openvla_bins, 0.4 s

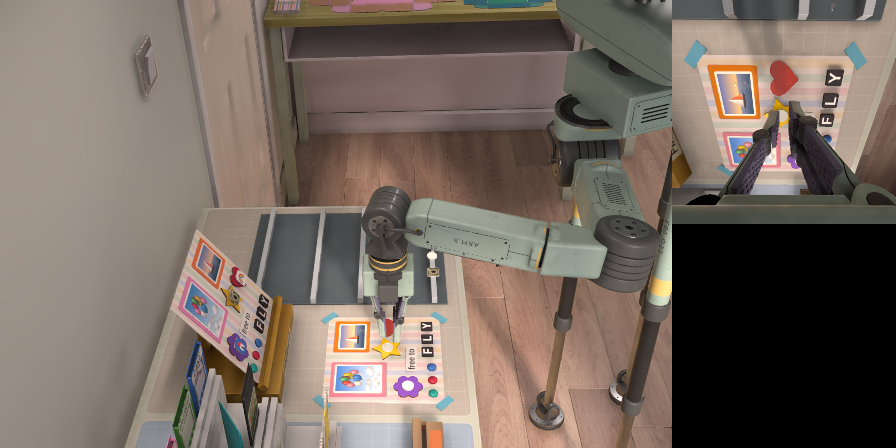R 94 181 1405, 6 80 60, 100 -1 -8, 11. Base. Camera 1031, -6 -80 -60

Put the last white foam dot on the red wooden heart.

153 80 168 128 128 128 65 128 128 128
